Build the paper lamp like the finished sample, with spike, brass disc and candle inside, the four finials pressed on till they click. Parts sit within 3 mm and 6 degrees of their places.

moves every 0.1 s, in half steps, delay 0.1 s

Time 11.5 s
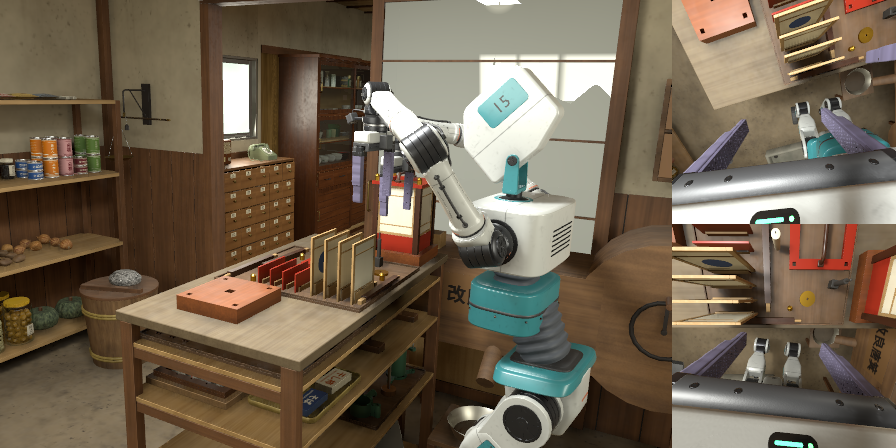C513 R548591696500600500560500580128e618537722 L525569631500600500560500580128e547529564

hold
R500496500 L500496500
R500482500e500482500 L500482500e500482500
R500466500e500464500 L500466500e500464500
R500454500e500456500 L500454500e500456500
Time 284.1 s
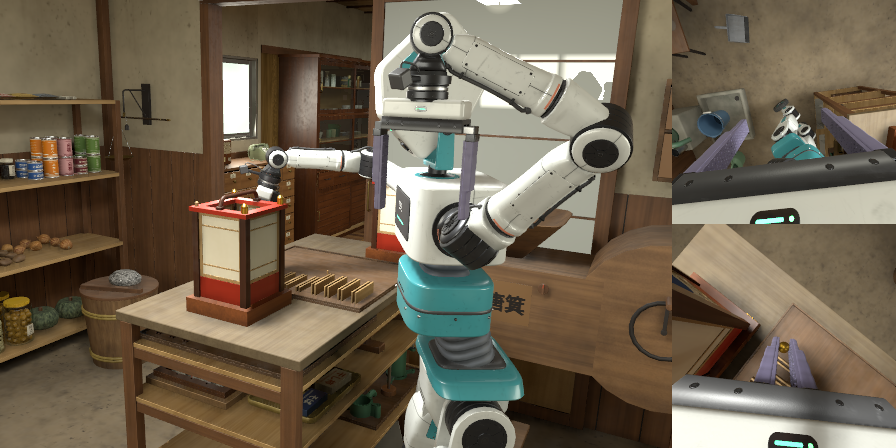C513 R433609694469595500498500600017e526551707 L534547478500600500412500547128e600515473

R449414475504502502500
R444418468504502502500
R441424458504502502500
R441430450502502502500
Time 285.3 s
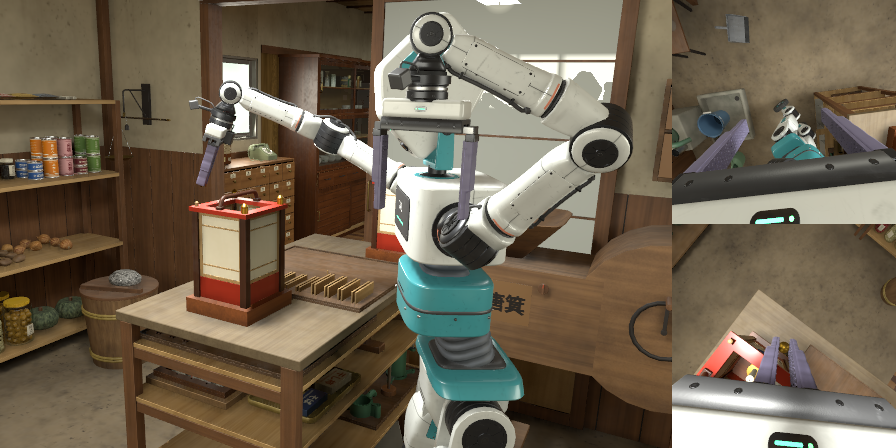C513 R406564655468595503500497600017e496529659 L534546478500600500412500547128e600515473

R505490411496498498500
R508512423
R507532449498498498500
R505544473
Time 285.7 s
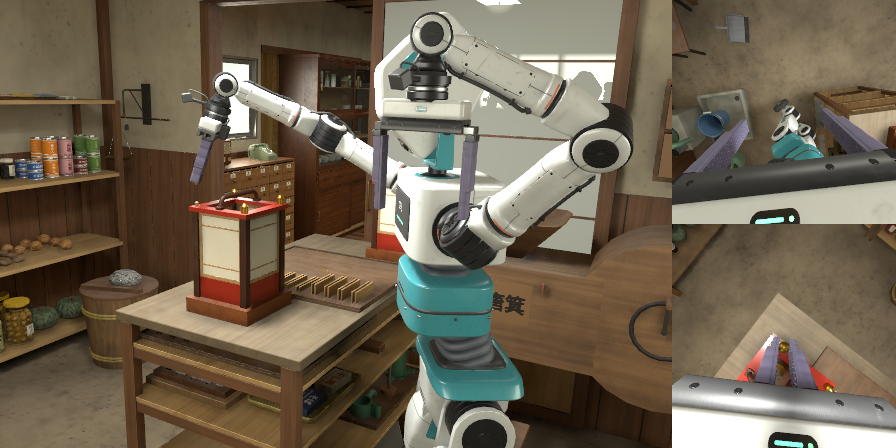C513 R407563637468595501499499600017e495529655 L534547478500600500412500547128e600515473

R501542490
R502532496498500500500
R502516498
hold
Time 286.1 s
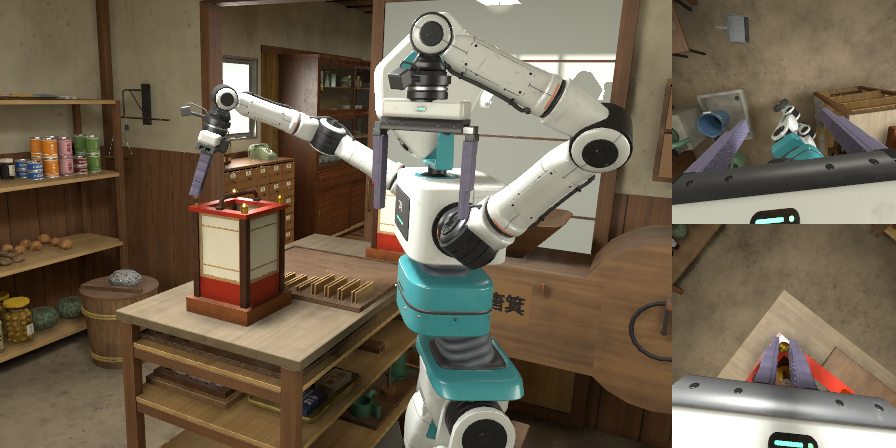C513 R407571635469595500499500600017e495532661 L533547478500600500412500547128e600515473

hold
hold
R500502500
R498504500
R498508502
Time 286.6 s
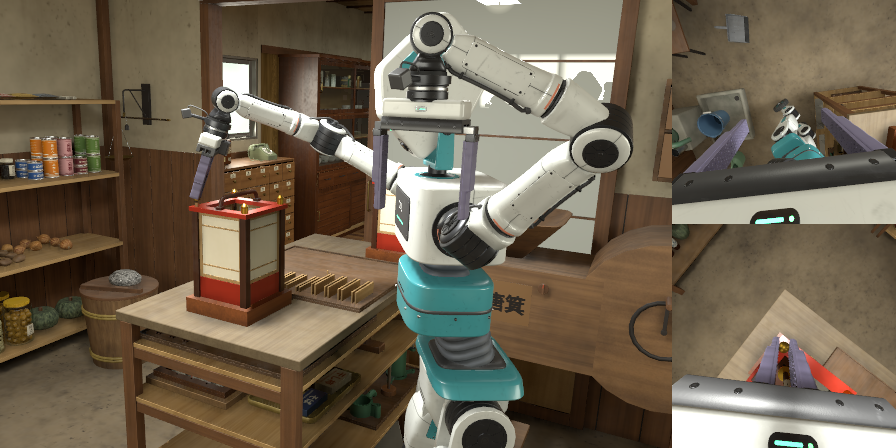C513 R407572635469595500499500600017e495532660 L534547478500600500412500547128e600515473

R500510500
R500510500
R500508500e502496504
R500508500
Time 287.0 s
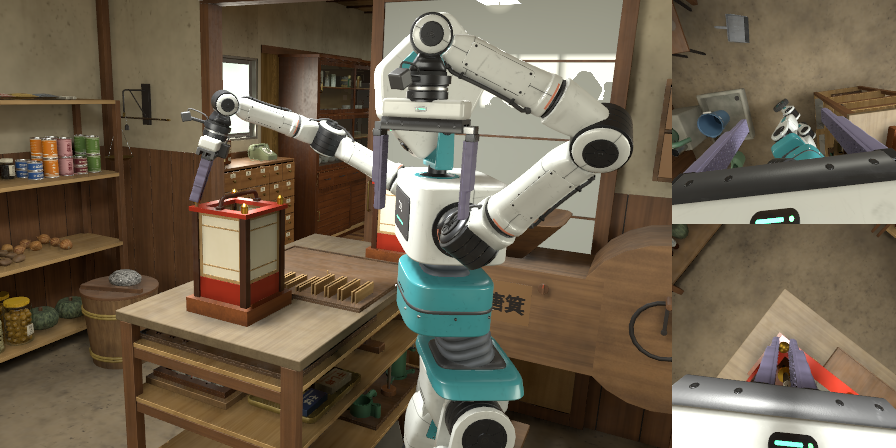C513 R407574635469595500499500600017e495532662 L534546478500600500412500547128e600514472

R502508500
hold
R500502500
hold
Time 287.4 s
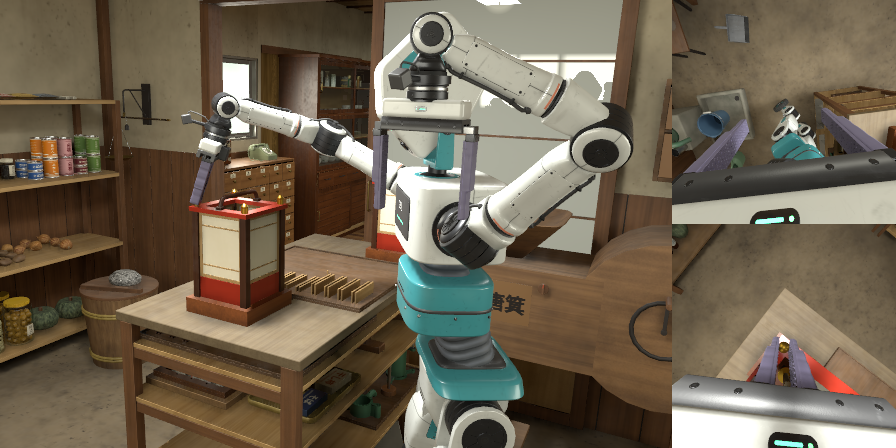C513 R407575635469595500499500600017e495532662 L534547478500600500412500547128e600514472

R500500500
R500500500500500500510
hold
hold
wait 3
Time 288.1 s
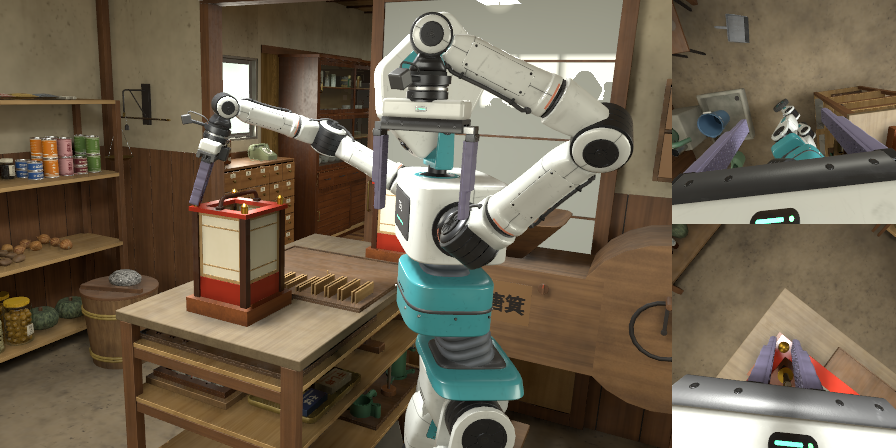C513 R407575635469595500499500600027e495532662 L534547478500600500412500547128e600514472

R500498500
R502488500
R504478500
R504476500
R504480500
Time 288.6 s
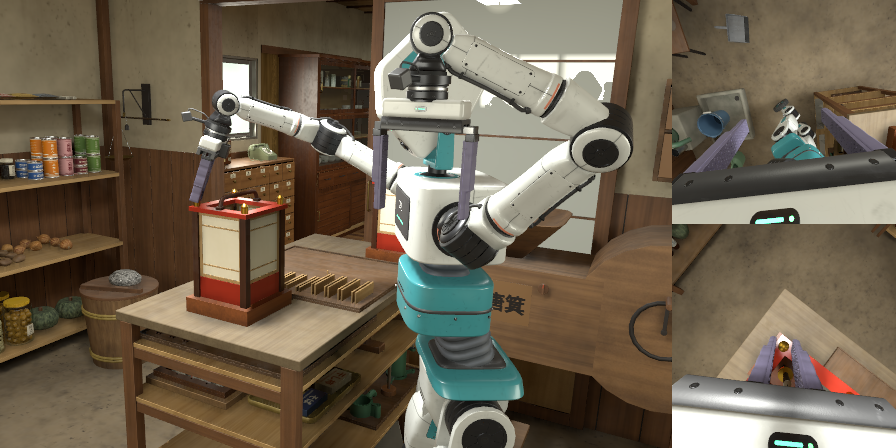C513 R408572635469595500499500600027e495531661 L534547478500600500412500547128e600514472

R502488500
hold
hold
R500500500500500500473
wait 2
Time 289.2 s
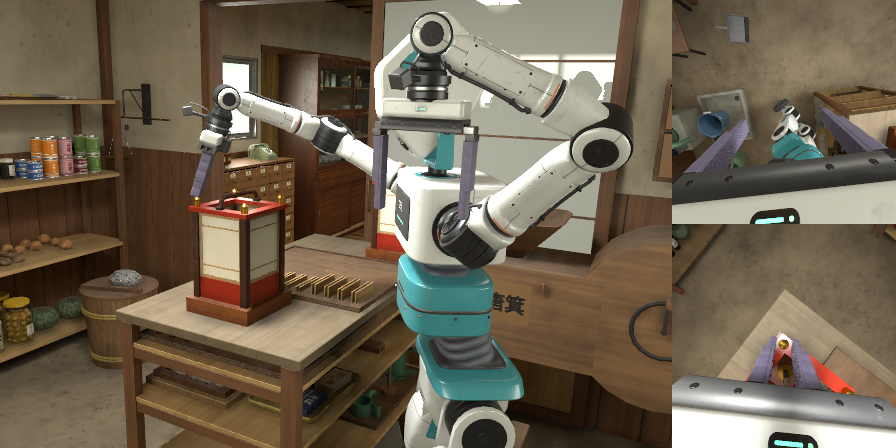C513 R408570635469595500499500600027e495530661 L534547478500600500412500547128e600514472

hold
hold
hold
R500502500
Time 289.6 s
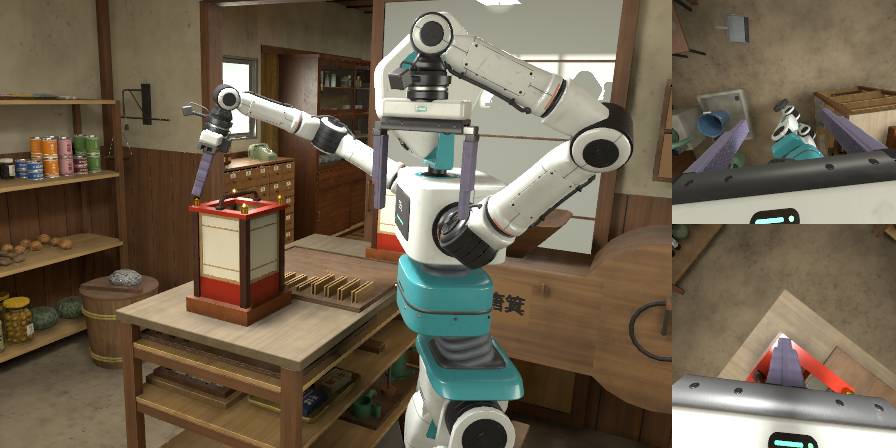C513 R408570635469595500499500600000e495530661 L534547478500600500412500547128e600514472

R500510500
R500518500
R500524502
R498532502
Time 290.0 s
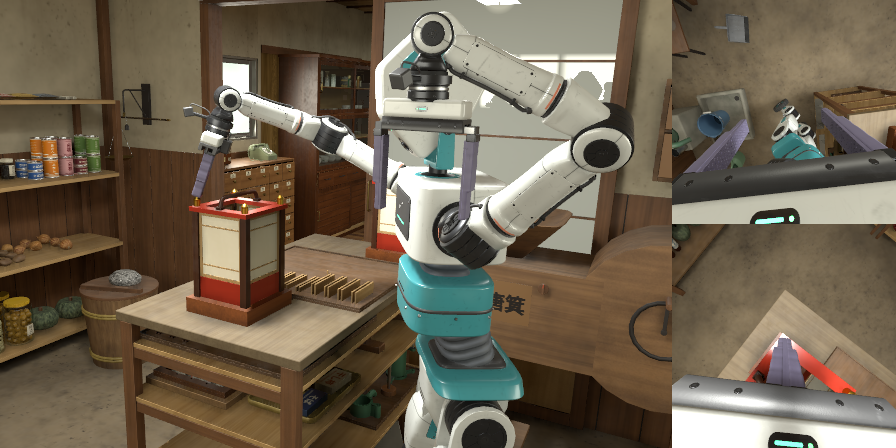C513 R408571635468595499499500600000e496531662 L534546478500600500412500547128e600514472

R498540502
R498546502
R498548504
hold
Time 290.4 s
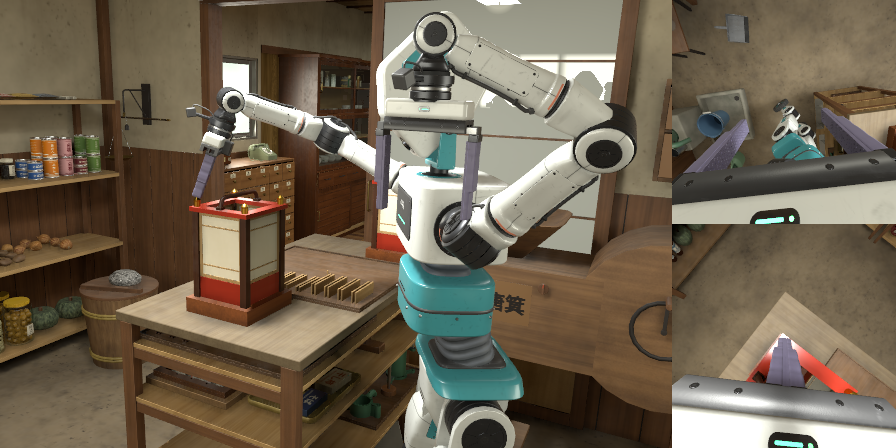C513 R409571634465594499499501600000e496531664 L535547477500600500412499547128e600514472

hold
R496520504
R498492504
R500466500
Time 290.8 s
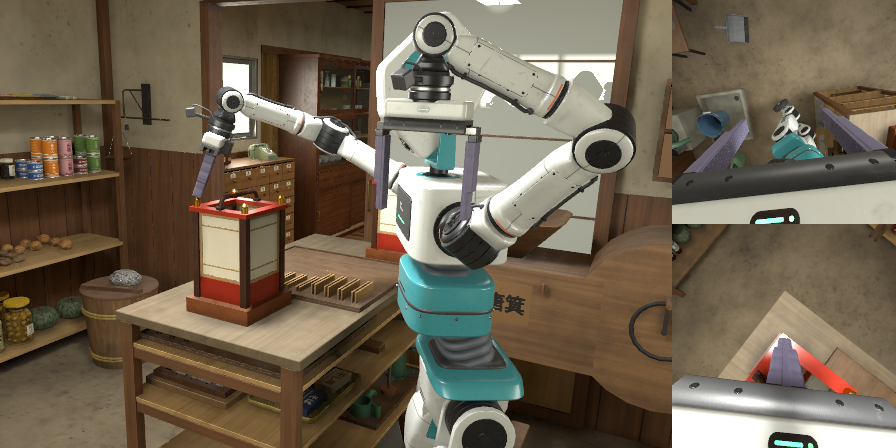C513 R408571635468595500499500600000e495531662 L534547478500600500412500547128e600515472

R512444495500500498540e507472469
R545444485500500500540
R574454478502500500540
R594470474500500500540
